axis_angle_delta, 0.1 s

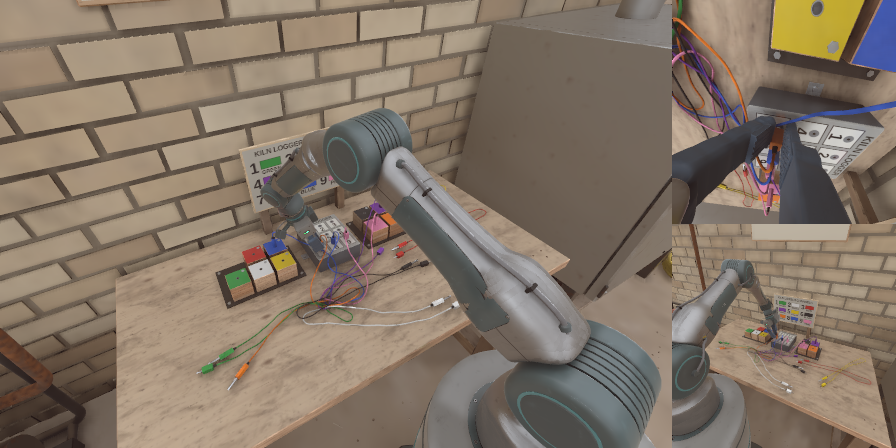R 696 4 81, -2 -35 -94, 98 -17 4, 13. Base. Camera 45 324 760, 66 -40 -64, -54 -84 -3

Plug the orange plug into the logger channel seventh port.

position: -0.1 0.0 -0.4; rotation: 0.98 -0.20 0.03 8.1; gripper: 0.0
base: 0.0 0.0 0.0
